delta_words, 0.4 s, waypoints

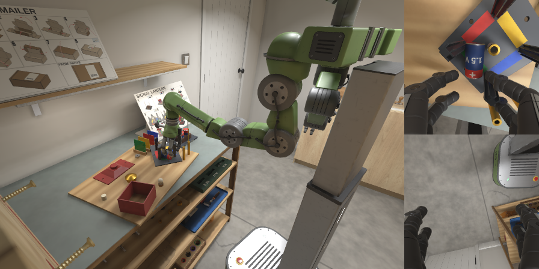R 696 546 1122, 0 100 0, -76 0 -65, 126, tips 18 -74 147, 18 74 147, -18 74 147, -18 -74 147. L -132 560 855, -5 100 -2, 36 3 93, 38, tips 18 27 147, 18 -27 147, -18 -27 146, -18 27 147. Base. Camera 635, 1 48 88, 100 -3 0

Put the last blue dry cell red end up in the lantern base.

R right 0 L left 2 down 34 away 4 tipaway 0 open 1t500500500i500499500m500500500r500500500 B500500500
